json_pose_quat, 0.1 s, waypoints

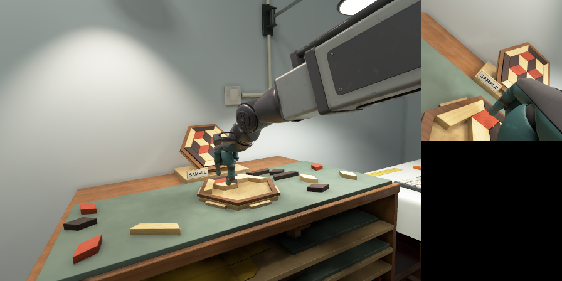R 714 -48 894, 21 -4 -98, 96 -19 21, 25, tips 16 14 122, 16 75 123, 7 34 73, -8 29 67, -18 30 59. Base. Camera 223 323 1077, 82 -56 -13, -57 -82 -6
{"arm": {"position": [0.714, -0.048, 0.894], "rotation": [0.081, 0.768, 0.632, 0.068], "gripper": 0.025, "thumb": [0.016, 0.014, 0.122], "index": [0.016, 0.075, 0.123], "middle": [0.007, 0.034, 0.073], "ring": [-0.008, 0.029, 0.067], "little": [-0.018, 0.030, 0.059]}, "base": [0.000, 0.000, 0.000]}

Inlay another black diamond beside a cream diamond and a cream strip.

{"arm": {"position": [0.717, -0.027, 0.897], "rotation": [0.082, 0.773, 0.626, 0.066], "gripper": 0.034, "thumb": [0.015, 0.010, 0.122], "index": [0.016, 0.081, 0.123], "middle": [0.007, 0.033, 0.081], "ring": [-0.008, 0.030, 0.070], "little": [-0.017, 0.031, 0.064]}}
